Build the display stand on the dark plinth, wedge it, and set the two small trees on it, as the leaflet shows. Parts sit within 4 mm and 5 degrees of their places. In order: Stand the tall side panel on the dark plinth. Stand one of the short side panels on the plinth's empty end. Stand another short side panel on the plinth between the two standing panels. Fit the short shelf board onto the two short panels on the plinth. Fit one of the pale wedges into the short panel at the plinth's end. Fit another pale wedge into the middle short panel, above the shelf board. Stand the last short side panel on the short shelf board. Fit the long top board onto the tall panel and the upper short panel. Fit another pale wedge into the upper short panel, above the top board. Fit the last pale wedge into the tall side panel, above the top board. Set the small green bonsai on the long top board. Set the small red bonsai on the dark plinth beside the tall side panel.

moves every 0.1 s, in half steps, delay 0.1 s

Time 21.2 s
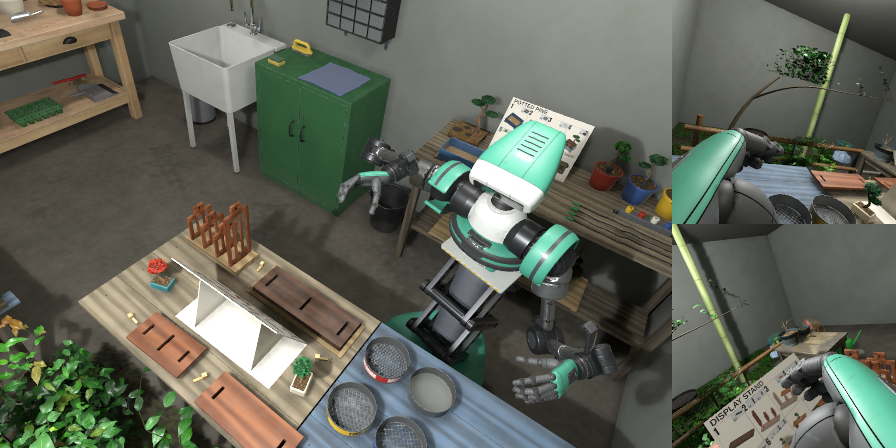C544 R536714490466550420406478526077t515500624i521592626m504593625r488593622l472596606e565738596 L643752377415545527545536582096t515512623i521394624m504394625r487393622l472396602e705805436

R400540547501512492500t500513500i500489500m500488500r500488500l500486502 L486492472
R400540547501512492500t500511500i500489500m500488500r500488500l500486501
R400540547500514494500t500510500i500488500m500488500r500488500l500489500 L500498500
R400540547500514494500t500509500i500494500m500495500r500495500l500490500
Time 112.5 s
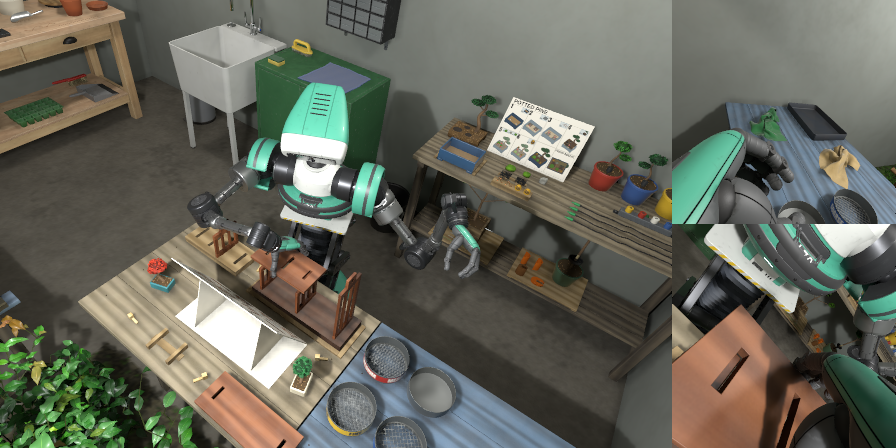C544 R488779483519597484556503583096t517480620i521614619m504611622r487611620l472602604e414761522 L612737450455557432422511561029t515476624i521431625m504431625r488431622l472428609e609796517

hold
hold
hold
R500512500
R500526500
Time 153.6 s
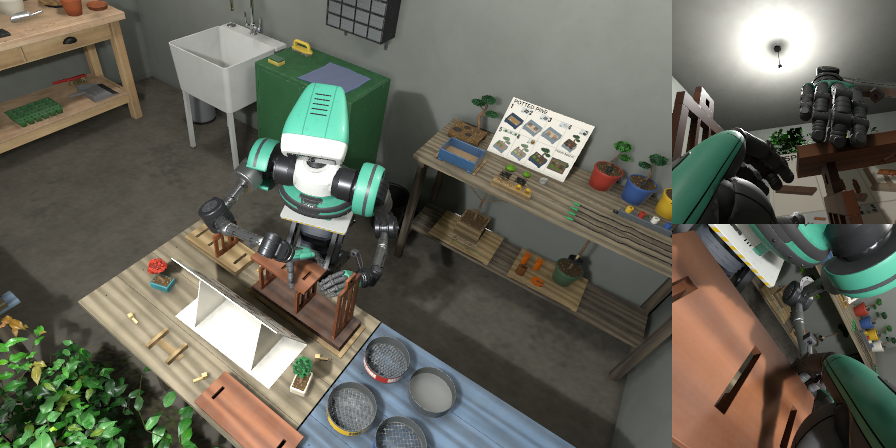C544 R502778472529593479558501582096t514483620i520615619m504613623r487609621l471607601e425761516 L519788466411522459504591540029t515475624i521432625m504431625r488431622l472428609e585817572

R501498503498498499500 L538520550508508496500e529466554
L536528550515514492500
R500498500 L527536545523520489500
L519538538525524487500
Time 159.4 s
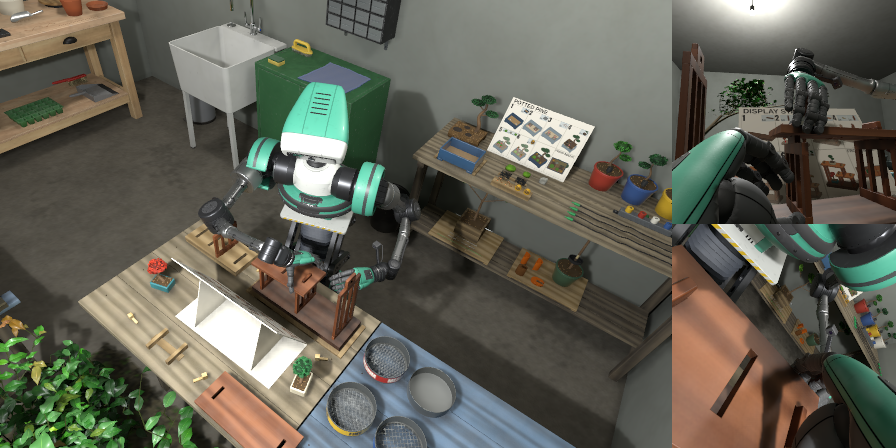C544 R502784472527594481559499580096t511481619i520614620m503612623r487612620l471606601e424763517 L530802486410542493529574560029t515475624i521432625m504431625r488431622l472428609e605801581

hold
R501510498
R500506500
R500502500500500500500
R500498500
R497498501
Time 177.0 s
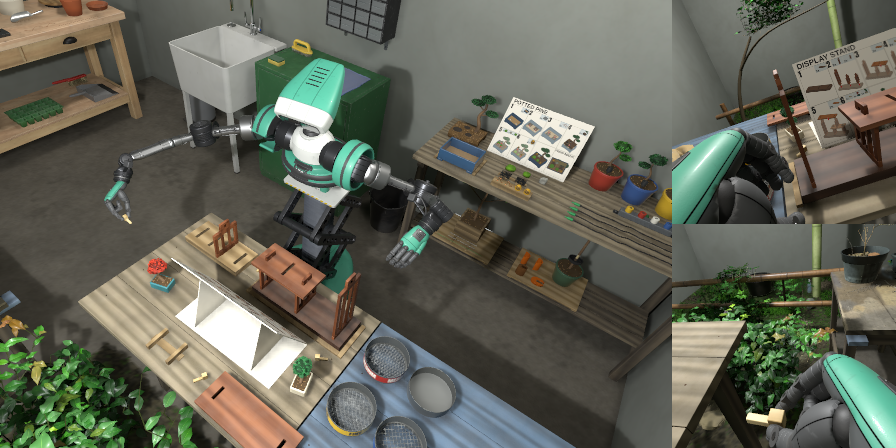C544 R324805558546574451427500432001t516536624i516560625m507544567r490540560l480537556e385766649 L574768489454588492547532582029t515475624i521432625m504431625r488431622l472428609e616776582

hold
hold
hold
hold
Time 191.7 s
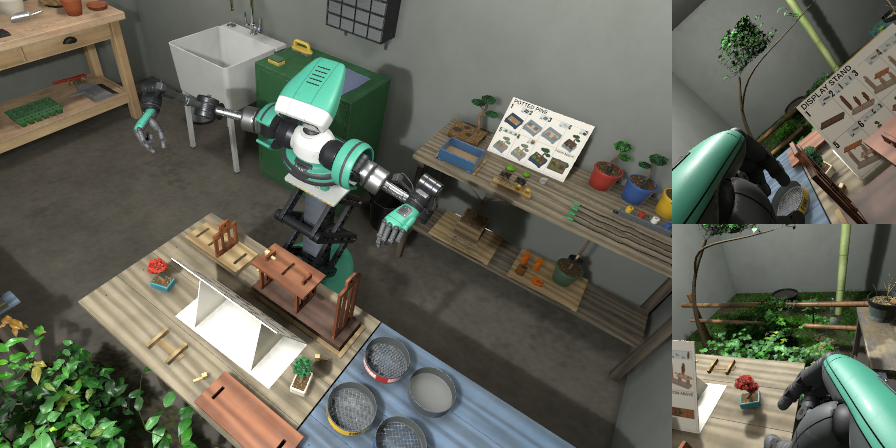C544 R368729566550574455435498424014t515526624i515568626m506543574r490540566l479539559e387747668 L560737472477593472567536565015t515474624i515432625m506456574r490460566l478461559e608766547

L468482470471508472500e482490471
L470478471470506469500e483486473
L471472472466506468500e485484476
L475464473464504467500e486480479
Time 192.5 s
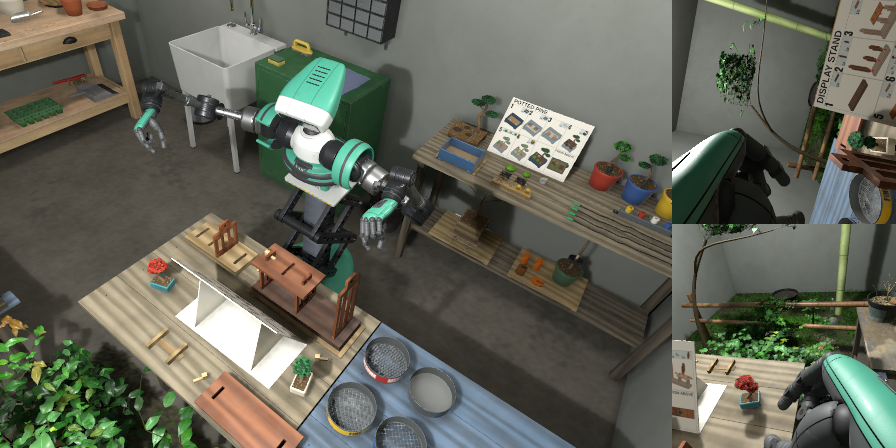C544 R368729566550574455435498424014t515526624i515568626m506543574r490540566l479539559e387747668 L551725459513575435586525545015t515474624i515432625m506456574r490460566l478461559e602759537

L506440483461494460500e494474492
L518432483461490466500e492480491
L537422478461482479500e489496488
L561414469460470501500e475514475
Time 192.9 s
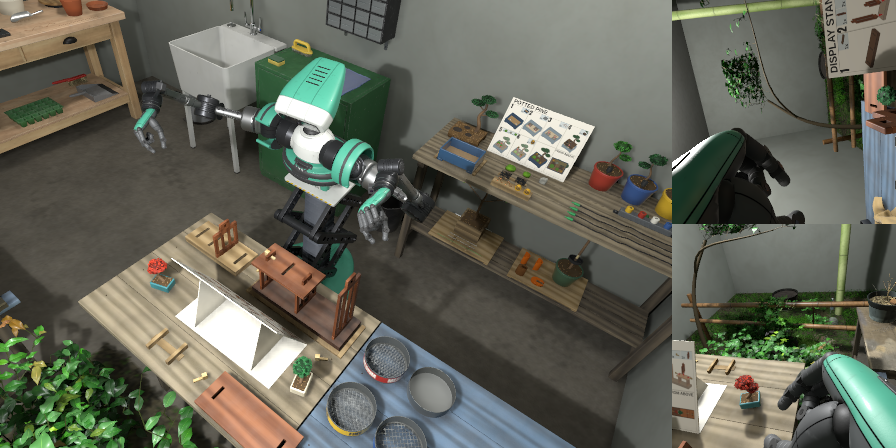C544 R368729566550574455435498424014t515526624i515568626m506543574r490540566l479539559e387746668 L553711455534548419589513544015t515474624i515432625m506456574r490460566l478461559e601753535

L584410456458462530500e454532460
R501498498 L597422448462460559500e433548448
L605450444468460578500e412552441
L606476447476462587500e401546444
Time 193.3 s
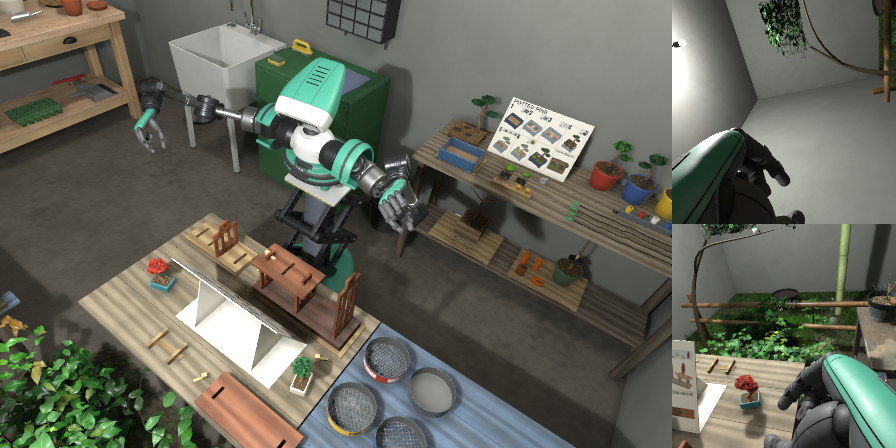C544 R368729566550574455435498424014t515526624i515568626m506543574r490540566l479539559e387747668 L569694447547533418572540557015t515474624i515432625m506456574r490460566l478461559e593758528

L606498453481466589500e392534450
L605514463485470590500e389516455
L603534469491474592500e385498460
L594554470498480594500e384476468
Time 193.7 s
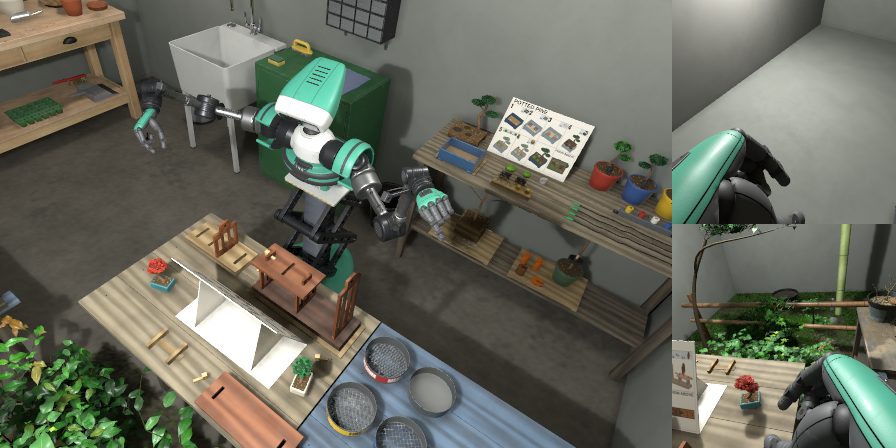C544 R368729566550574455435498424014t515526624i515568626m506543574r490540566l479539559e387747668 L590693438540550423520577561015t515474624i515432625m506456574r490460566l478461559e572764518

L573574469505488594500e388456476
L542588468509498589500e397442485
L509592467512508580500e411438494
L481584468510516571500e428432502
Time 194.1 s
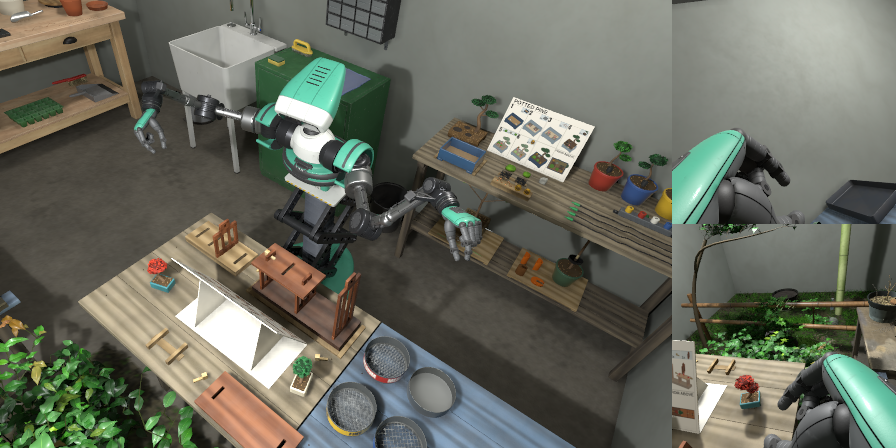C544 R368729566550574455435498424014t515526624i515568626m506543574r490540566l479539559e387747668 L604707432508567426466571561015t515474624i515432625m506456574r490460566l478461559e550756512

L461574470509524562500e445434507
L449558475503528554500e459436510
L445544482500530546500e471438511
L439534486496530543500e480446510
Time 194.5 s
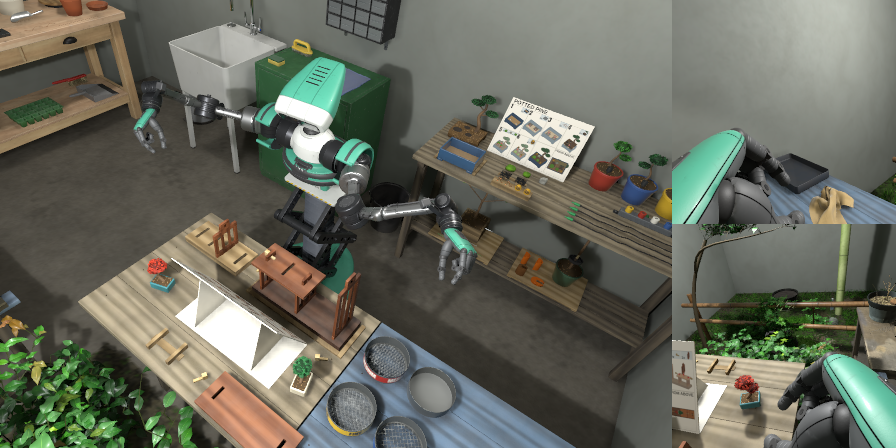C544 R368729566550574455435498424014t515526624i515568626m506543574r490540566l479539559e387747668 L596721426466565432449548571015t515474624i515432625m506456574r490460566l478461559e538743513

L436522489494530538500e485446512
L434512491493530535500e489450513
L433500493489530532500e492452516
L432494496489528528500e493460515
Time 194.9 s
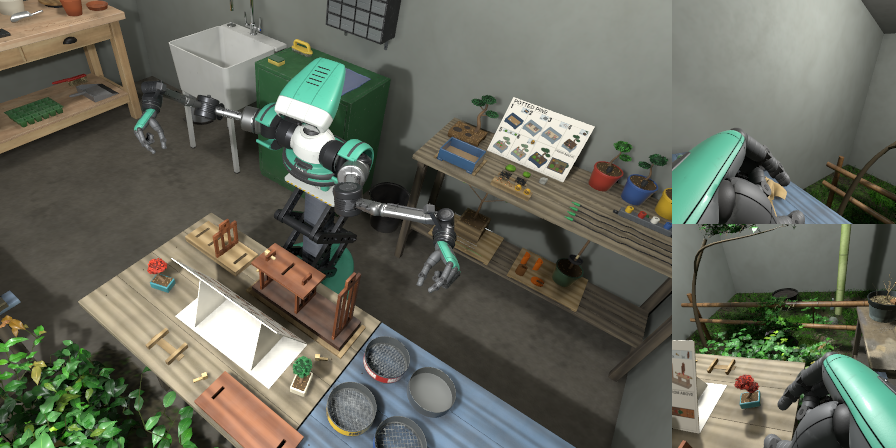C544 R368729566550574455435498424014t515526624i515568626m506543574r490540566l479539559e387747668 L581726423436548440454538580015t515474624i515432625m506456574r490460566l478461559e534732516

L433490499488526523500e493464515
L433484499489524522500e496466513
L439482501489522520500e498468514
L446480503490520518500e498474512
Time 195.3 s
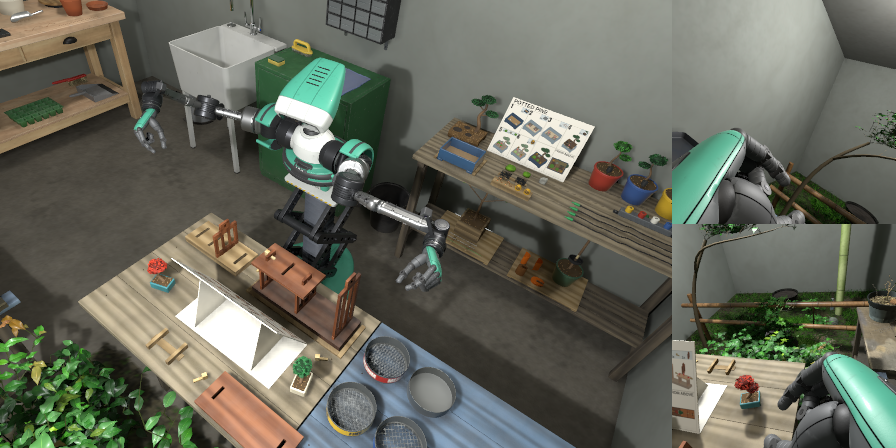C544 R368729566550574455435498424014t515526624i515568626m506543574r490540566l479539559e387747668 L566723423418530451462538585015t515474624i515432625m506456574r490460566l478461559e533724519

L452482505491516514500e496476511
L458482505492514512500e499478510
L467484504494512511500e499484508
L478488503496508507500e498492506
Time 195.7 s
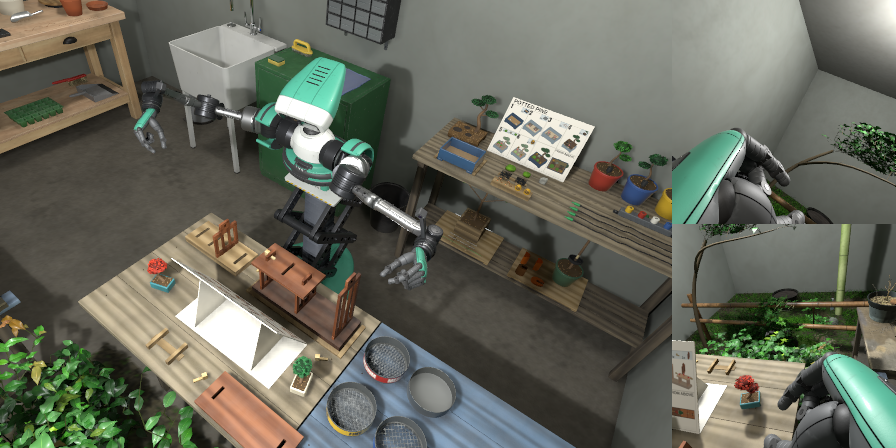C544 R368729566550574455435498424014t515526624i515568626m506543574r490540566l479539559e387746668 L555719424410517459469540586015t515474624i515432625m506456574r490460566l478461559e532719521

L487492502497504503500e499494504
L493498502
hold
hold
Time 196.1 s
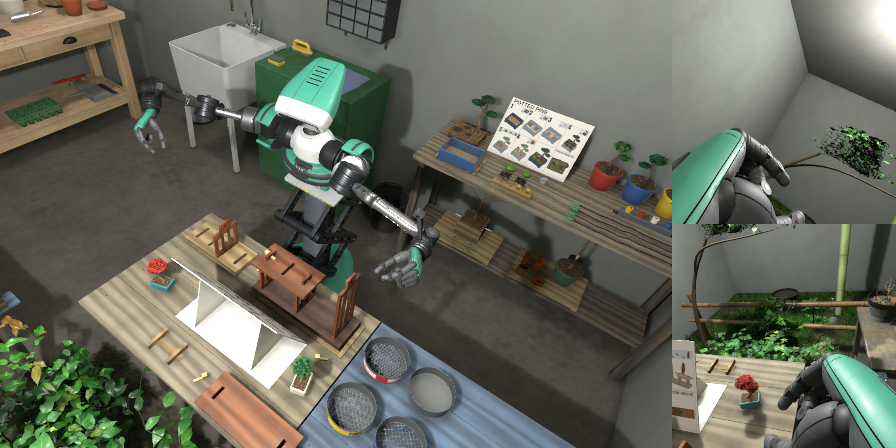C544 R368729566550574455435498424014t515526624i515568626m506543574r490540566l479539559e387747668 L552717425408513463471541587015t515474624i515432625m506456574r490460566l478461559e532717522

hold
hold
L502498501
L508494501
L516486503497498497500
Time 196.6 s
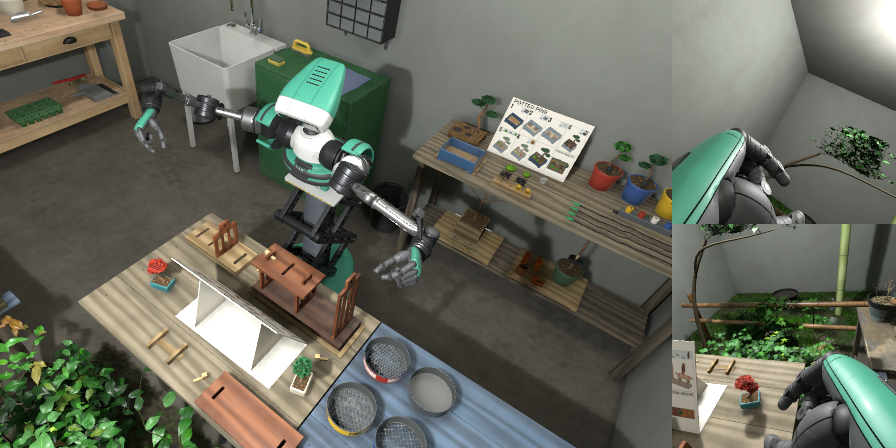C544 R368729566550574455435498424014t515526624i515568626m506543574r490540566l479539559e387747668 L552717425408514463471541587015t515474624i515432625m506456574r490460566l478461559e532717522

L526478504496494494500e505502497
L532472506496492492500e501508496
L537466508495490490500e506508494
L542458512493490489500e511508493
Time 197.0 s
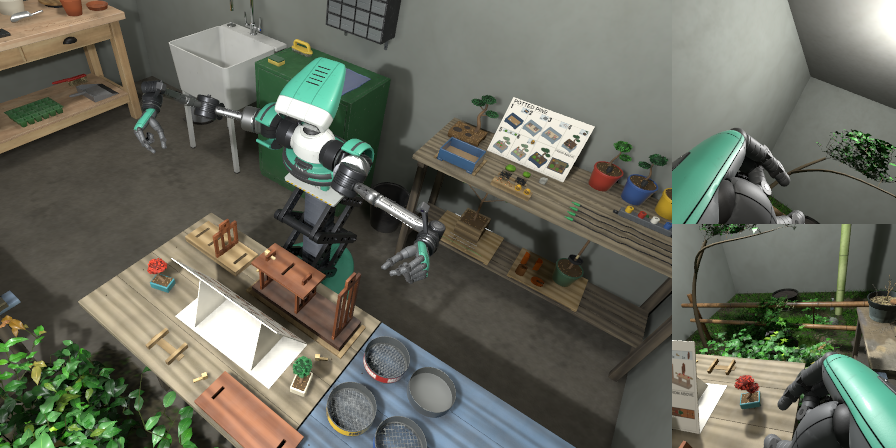C544 R368729566550574455435498424014t515526624i515568626m506543574r490540566l479539559e387747668 L558712425411517459469544584015t515474624i515432625m506456574r490460566l478461559e533718522

L544450514494490487500e513506494
L545444517492488485500e513508494
L542438520491488482500e513510494
L535432522490488480500e513514492
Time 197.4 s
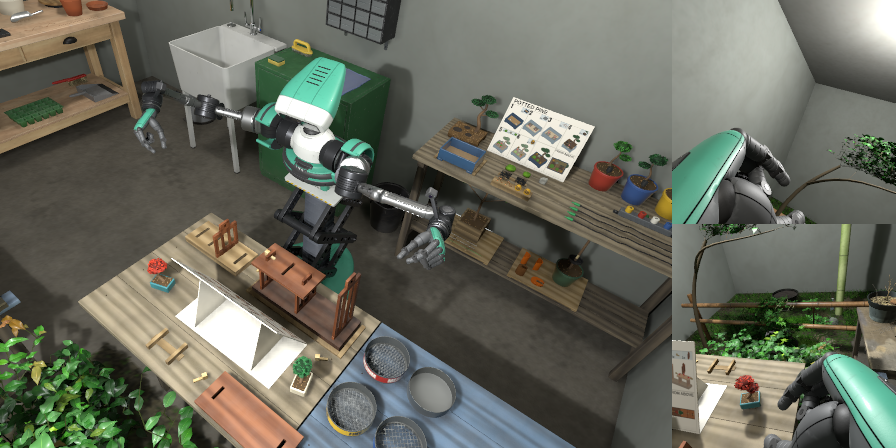C544 R368729566550574455435498424014t515526624i515568626m506543574r490540566l479539559e387747668 L567702428416523451467551579015t515474624i515432625m506456574r490460566l478461559e535719521

L525424525491488476500e513510494
L517424527492488474500e513510494
L503422528492490472500e512508496
L489426526493490470500e511516493
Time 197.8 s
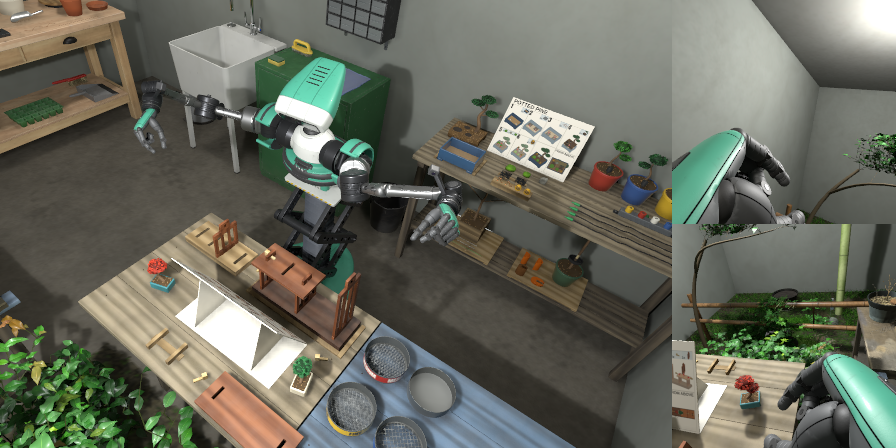C544 R368729566550574455435498424014t515526624i515568626m506543574r490540566l479539559e387747668 L572688433426534442471561574015t515474624i515432625m506456574r490460566l478461559e538721519

L473430525494492468500e513514492
L458438520497494465500e515514492
L442446515499494464500e513516492
L427458510502496463500e511518493
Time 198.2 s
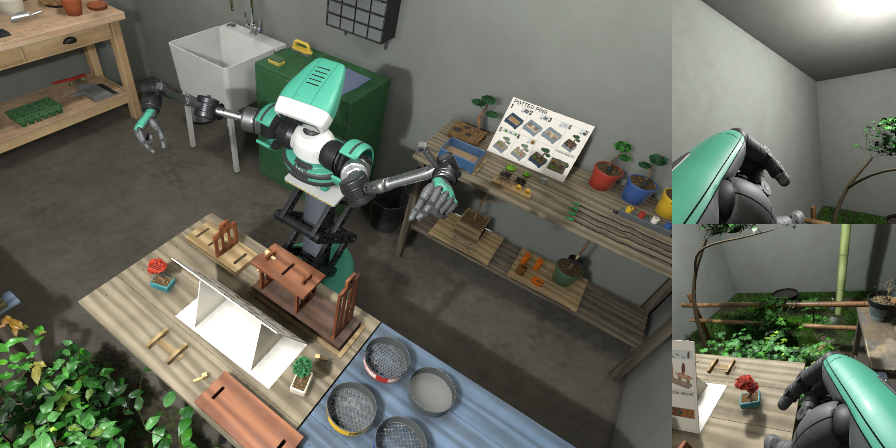C544 R368729566550574455435498424014t515526624i515568626m506543574r490540566l479539559e387747668 L567674437439549437483569571015t515474624i515432625m506456574r490460566l478461559e541724518

L414470505502498463500e506516494
L406486498506498464500e511518493
L398500491507500465500e513516494
L394518488511500468500e511516493
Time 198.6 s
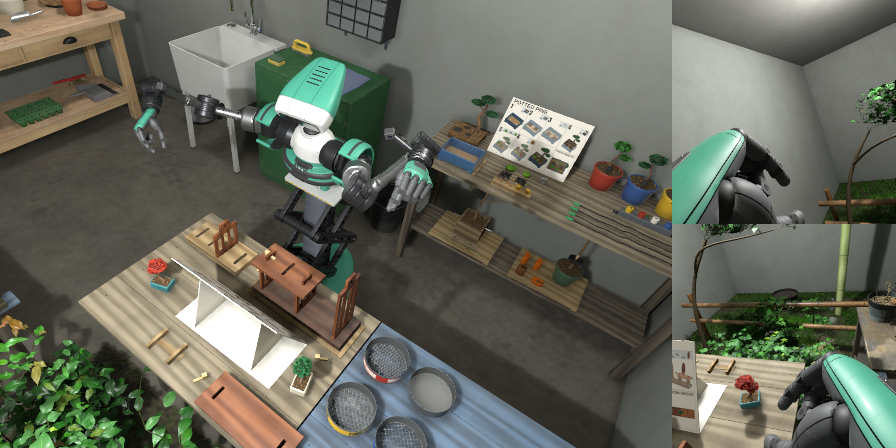C544 R368729566550574455435498424014t515526624i515568626m506543574r490540566l479539559e387747668 L550670438456565438499569573015t515474624i515432625m506456574r490460566l478461559e543727516

L394534484513502468500e510516495
L395552480516502471500e508516494
L403570476520500473500e508520494
L410586472521498473500e513516494
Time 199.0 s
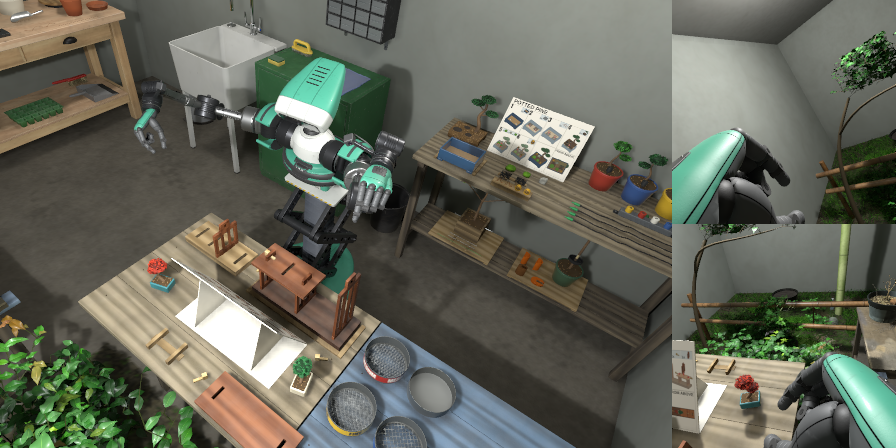C544 R368729566550574455435498424014t515526624i515568626m506543574r490540566l479539559e387747668 L529678435472579446514560579015t515474624i515432625m506456574r490460566l478461559e545730515

L423600471523498476500e513518494
L437612469525496477500e508518494
L449618470524494478500e510520495
L463622473526492479500e511520497
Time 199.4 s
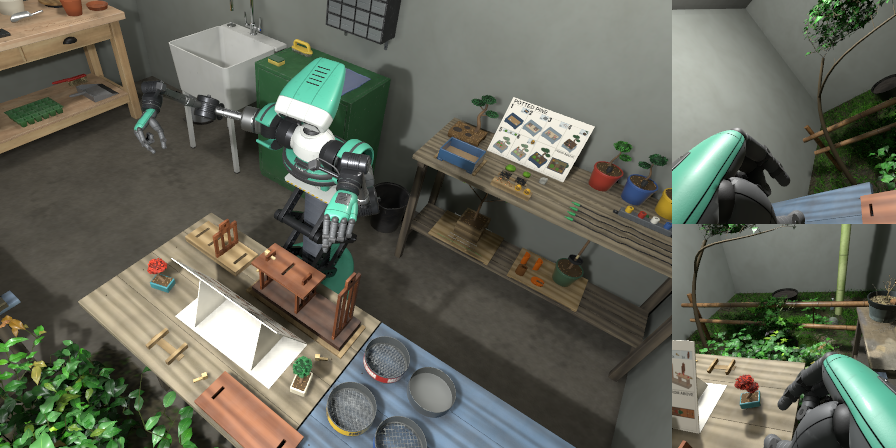C544 R368729566550574455435498424014t515526624i515568626m506543574r490540566l479539559e387747668 L514700429489591459521542588015t515474624i515432625m506456574r490460566l478461559e547734514

L476624477525490481500e514516496
L488626479525490481500e510516495
L496616480523490482500e508512496
L505610485521488486500e508514496
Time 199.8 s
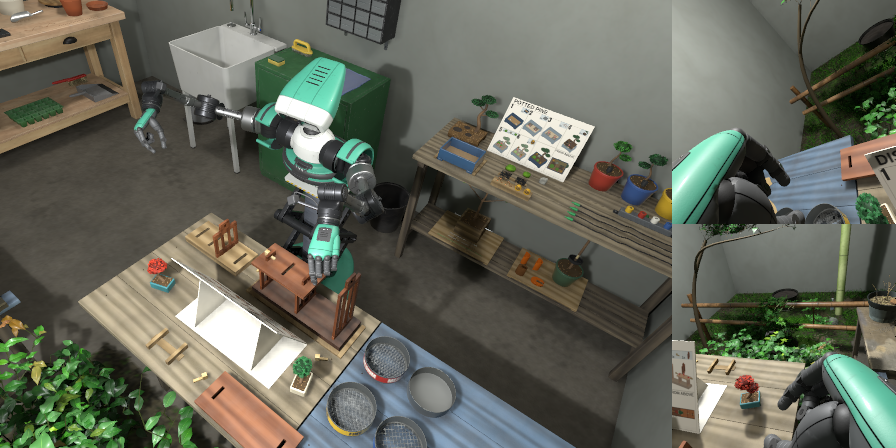C544 R368729566550574455435498424014t515526624i515568626m506543574r490540566l479539559e387747668 L510725425504597476519523595015t515474624i515432625m506456574r490460566l478461559e550738513

L512600489519488487500e509512497
L517592493516488489500e509514497
L518582496516490489500e506514500
L518570497514490490500e506510500
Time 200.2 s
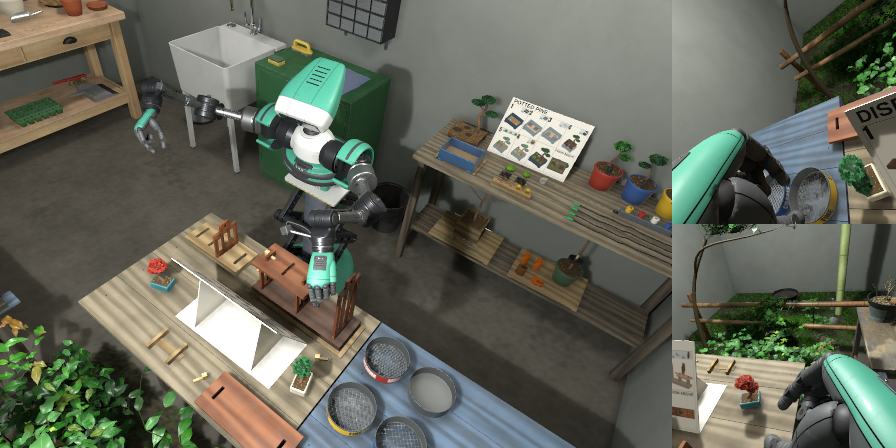C544 R368729566550574455435498424014t515526624i515568626m506543574r490540566l479539559e387747668 L513746423515598489513509599015t515474624i515432625m506456574r490460566l478461559e552741513

L518556497511492493500e506508500
L515542499508492494500e504506501
L511528499e503504499
L506518502503498497500e504504501
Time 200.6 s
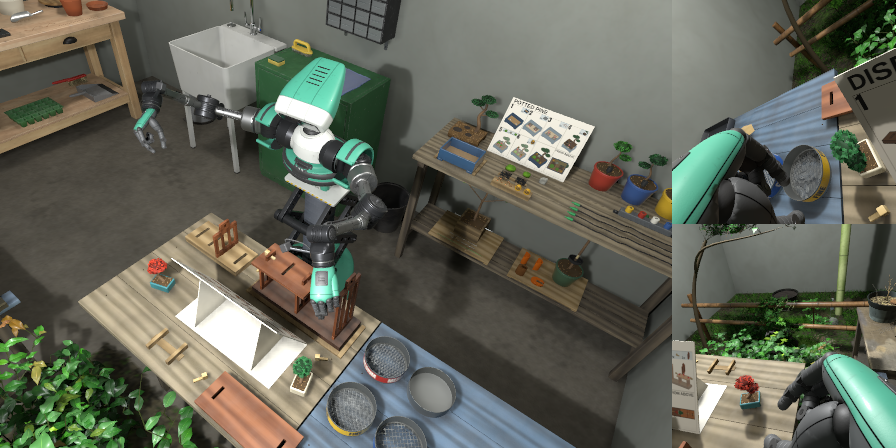C544 R368729566550574455435498424014t515526624i515568626m506543574r490540566l479539559e387747668 L516757423520598498507501600015t515474624i515432625m506456574r490460566l478461559e553743513

hold
hold
hold
L498524499
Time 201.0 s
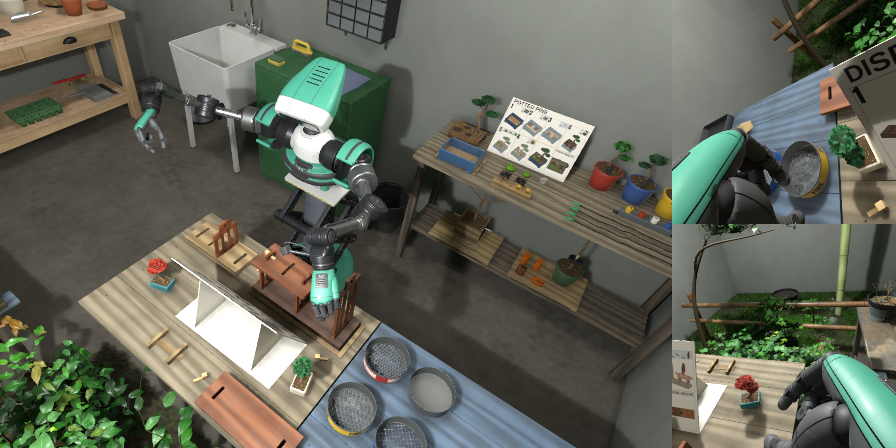C544 R368729566550574455435498424014t515526624i515568626m506543574r490540566l479539559e387747668 L517759423521598499507500600015t515474624i515432625m506456574r490460566l478461559e553743513

L495552496
L494582494
L494596494
L495606496
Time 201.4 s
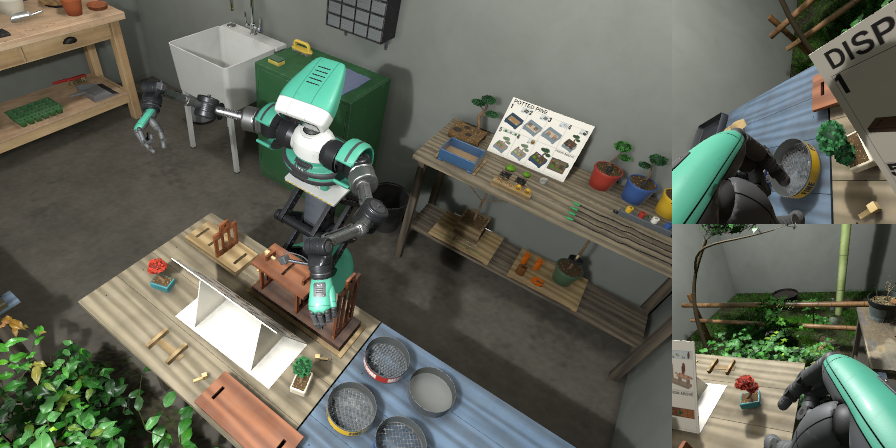C544 R368729566550574455435498424014t515526624i515568626m506543574r490540566l479539559e387747668 L515770422521598499507500600015t515474624i515432625m506456574r490460566l478461559e555747513

L496606499499498502500
L498606499
L498606499e513534504
L500598500
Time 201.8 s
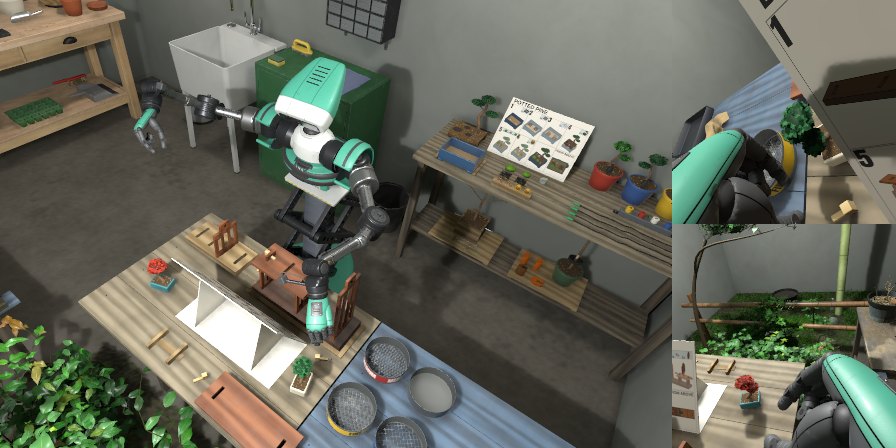C544 R368729566550574455435498424014t515526624i515568626m506543574r490540566l479539559e387747668 L515792422521598499506500600015t515474624i515432625m506456574r490460566l478461559e558757513

L500586500
L500566500
L498548499
L498526499
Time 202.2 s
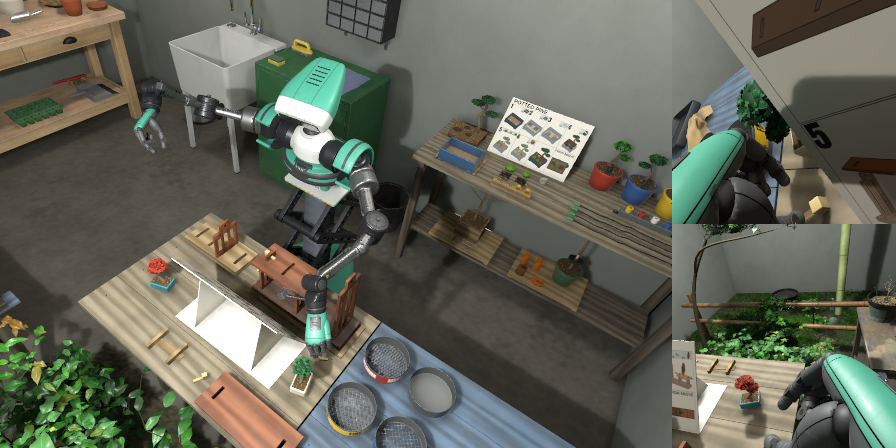C544 R368729566550574455435498424014t515526624i515568626m506543574r490540566l479539559e387747668 L515809421521598499506500600015t515474624i515432625m506456574r490460566l478461559e559763514

hold
hold
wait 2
L501520503500504500500
L501542504499506502500
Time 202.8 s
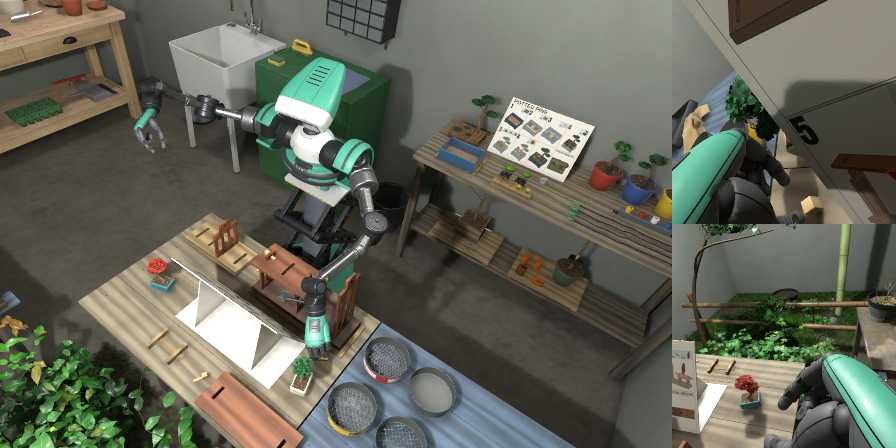C544 R368729566550574455435498424014t515526624i515568626m506543574r490540566l479539559e387747668 L514811421520598499506500600015t515474624i515432625m506456574r490460566l478461559e558764514

L504552506
L506542502
L504524499
hold
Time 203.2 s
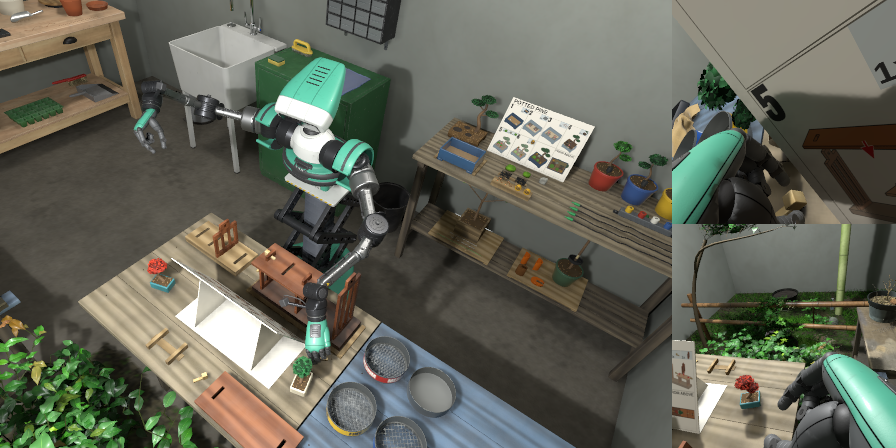C544 R368729566550574455435498424014t515526624i515568626m506543574r490540566l479539559e387747668 L515819422520598498508501600015t515474624i515432625m506456574r490460566l478461559e560767515

hold
hold
Lt500494500i500504500
hold
Li500504500
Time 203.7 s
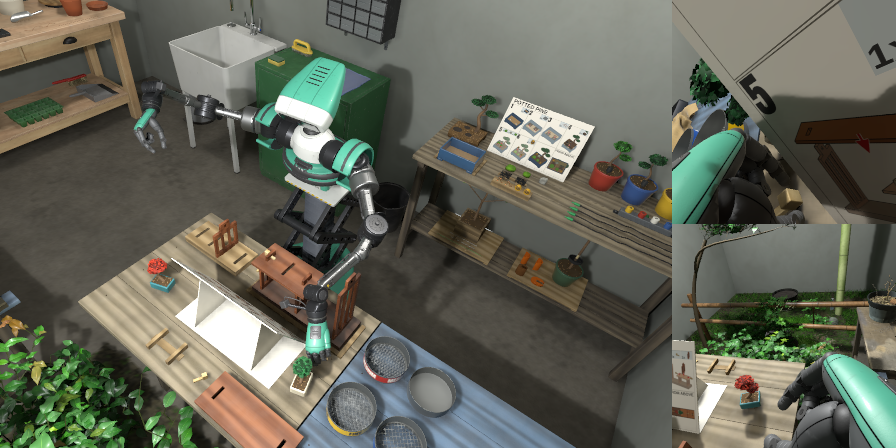C544 R368729566550574455435498424014t515526624i515568626m506543574r490540566l479539559e387747668 L515821422520598498508501600013t515473624i515433625m506456574r490460566l478461559e560768515

Lt500496500i500504500
Lt500496500i500504500
Lt500496500i500505500
Lt500496500i501505500
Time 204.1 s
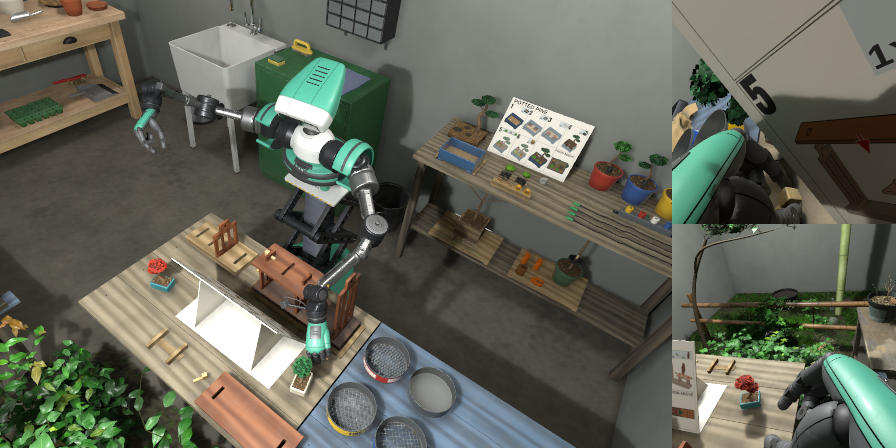C544 R368729566550574455435498424014t515526624i515568626m506543574r490540566l479539559e387747668 L515821422520598498508501600004t515467624i515438625m506456574r490460566l478461559e560768515

Lt500496499i500504499
Lt501487495i502513495m500500498r500500498l500500498
Lt502478491i504521491m500500497r500500497l501500497
Lt503475489i505523489m500500497
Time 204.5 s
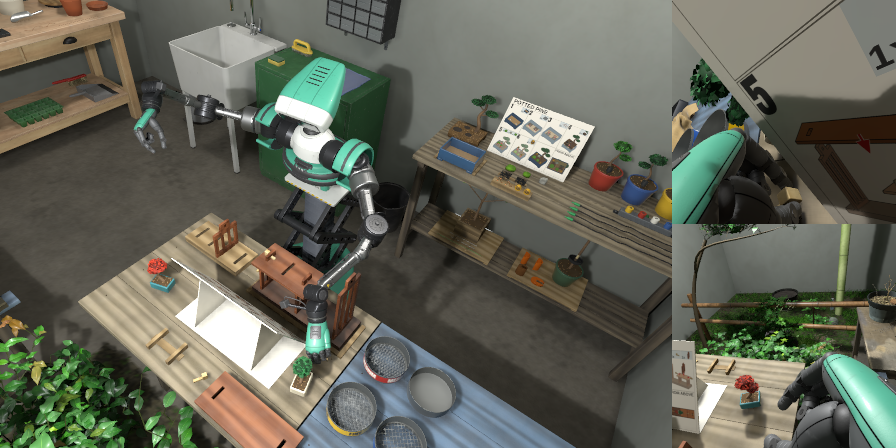C544 R368729566550574455435498424014t515526624i515568626m506543574r490540566l479539559e387747668 L515821422520598498508501600001t515465624i516440625m506456574r490460566l478461559e560768515

Li504523490m500500497r500500497l501499497
Lm500500497r500500497
Lm500500497l500500498
Lm500500497r500500497l500500498
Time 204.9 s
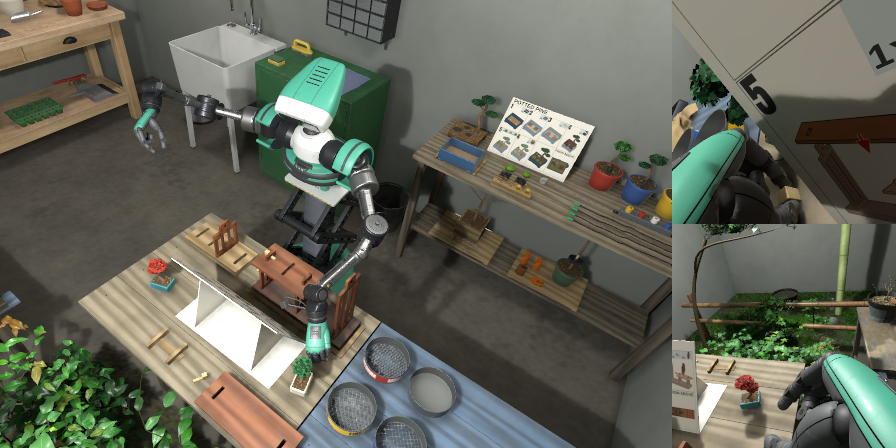C544 R368729566550574455435498424014t515526624i515568626m506543574r490540566l479539559e387747668 L515821422520598498508501600000t515464624i516441625m506456570r490460562l479460555e560768515

Ll502502500
Ll502502501
Lt503477490
Ll501501501
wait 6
L499476502
L496448505500502500500
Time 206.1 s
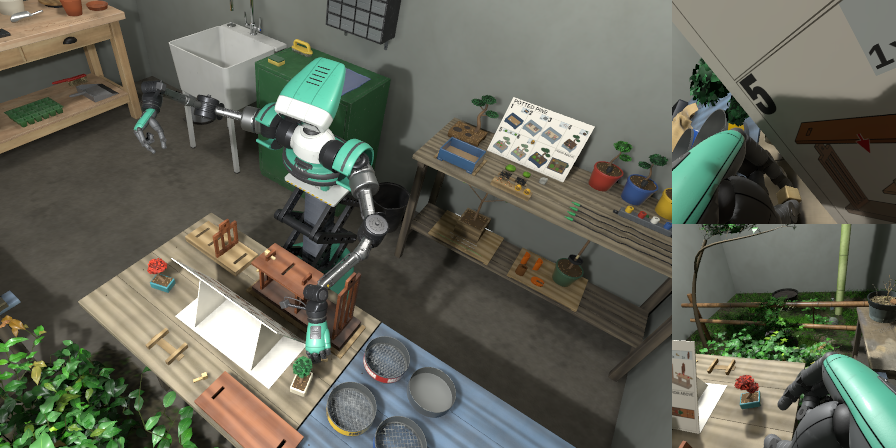C544 R368729566550574455435498424014t515526624i515568626m506543574r490540566l479539559e387747668 L515821422520598498508501600000t515463624i516441625m506456567r491460559l480462555e560768515

L487422519500512500500
L479412533502520501500e533468502
L473404544502526501500
L469402549502530501500
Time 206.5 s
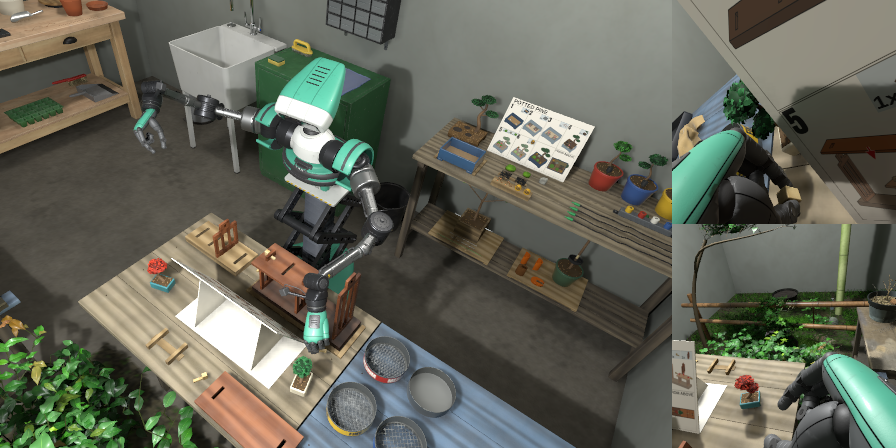C544 R368729566550574455435498424014t515526624i515568626m506543574r490540566l479539559e387747668 L513807425519598496515501599000t515463624i516441625m506456567r491460559l480462555e564763515

L465406554500532500500
L463406555500532500500
L459410560503534499500
L457412561503536499500
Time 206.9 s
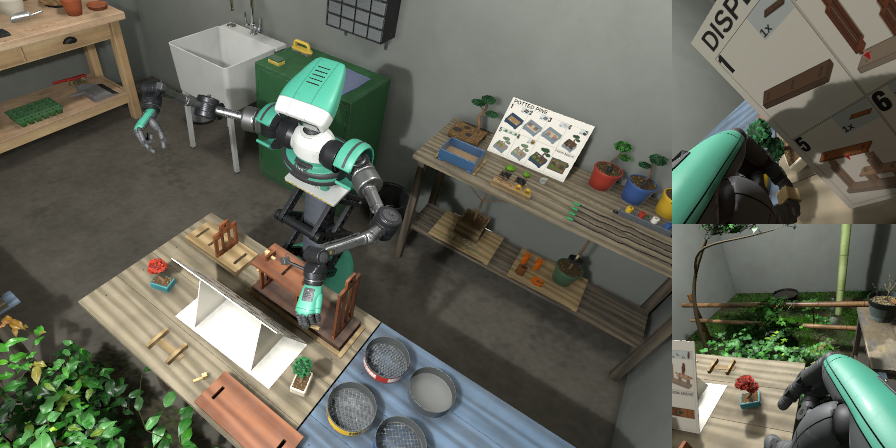C544 R368729566550574455435498424014t515526624i515568626m506543574r490540566l479539559e387747668 L506788435518598492536501593000t515463624i516441625m506456567r491460559l480462555e570758516

L455418567502538501500
L453422571502538501500e506476502
L454430575502538501500
L455436578502540501500
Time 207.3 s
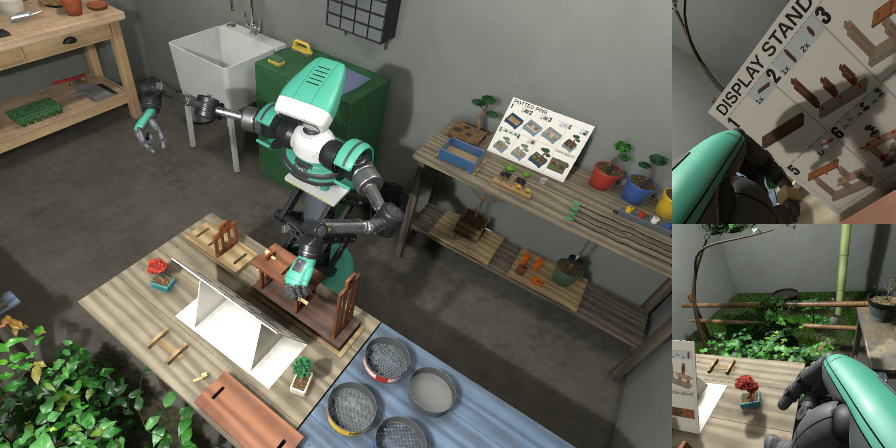C544 R368729566550574455435498424014t515526624i515568626m506543574r490540566l479539559e387747668 L497771449516598487559501581000t515463624i516441625m506456567r491460559l480462555e571754516

L455446580502540501500
L456452582502540501500
L457462585502540501500
L460466588502540501500
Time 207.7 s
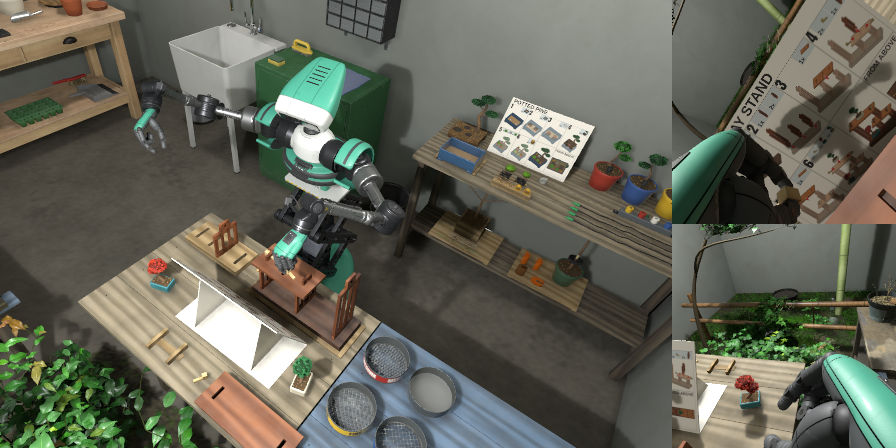C544 R368729566550574455435498424014t515526624i515568626m506543574r490540566l479539559e387746668 L488759465512598484579501561000t515463624i516441625m506456567r491460559l480462555e570751516

L464474589502538501500
L466478592500538500500
L471486594500540500500e498494499
L474492597502540501500e500494500
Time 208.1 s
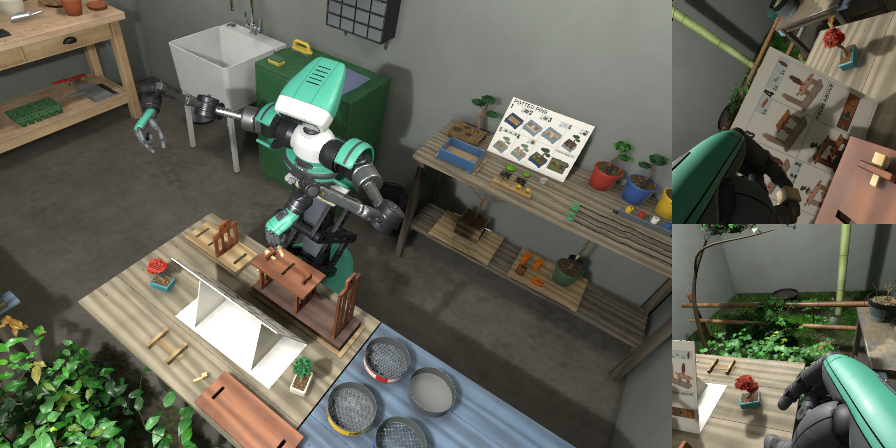C544 R368729566550574455435498424014t515526624i515568626m506543574r490540566l479539559e387746668 L480754483507598481593501538000t515463624i516441625m506456567r491460559l480462555e569751516

L481498591502536501500
L485500584502532501500
L491500566502524501500
L494500551502518501500
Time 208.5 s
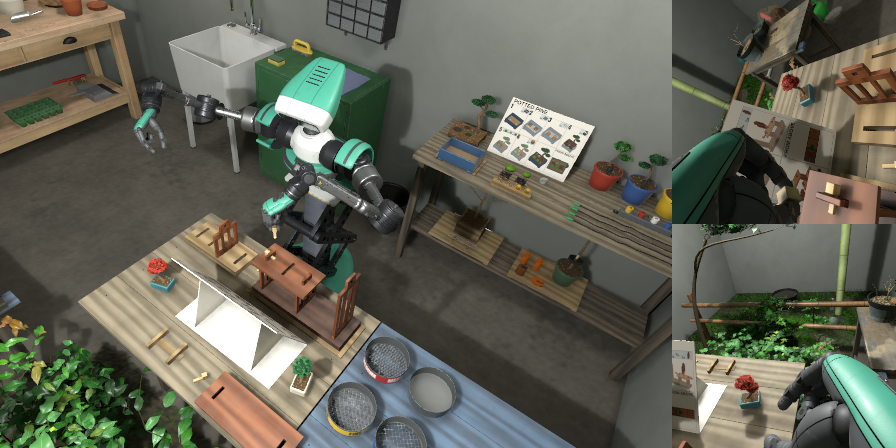C544 R368729566550574455435498424014t515526624i515568626m506543574r490540566l479539559e387747668 L475753501502598479599501512000t515463624i516441625m506456567r491460559l480462555e569750516

L497500528502510501500
hold
hold
hold
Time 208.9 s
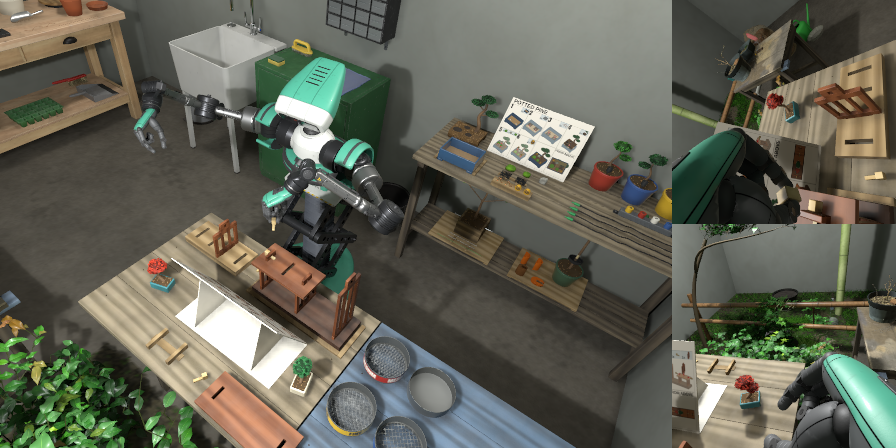C544 R368729566550574455435498424014t515526624i515568626m506543574r490540566l479539559e387747668 L474753508500598480600501504000t515463624i516441625m506456567r491460559l480462555e569751516

B500501499
B499504497
B497509494
B496514490
B495519487
